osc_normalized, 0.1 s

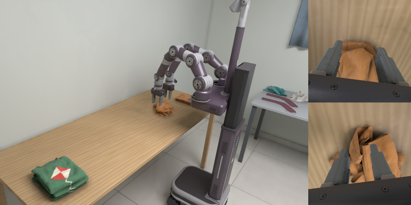R 484 -128 102, 0 -1 -100, -100 4 0, 38. L 454 96 128, 0 0 -100, 99 -11 0, 60. Base. Camera -460 1616 920, 48 -78 -41, -83 -55 7

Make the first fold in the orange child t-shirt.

[0.011, 0.029, -0.004, 0.000, 0.000, 0.000, 0.32, -0.022, -0.011, -0.064, 0.001, 0.003, 0.022, -0.17, 0.000, 0.000, 0.000]
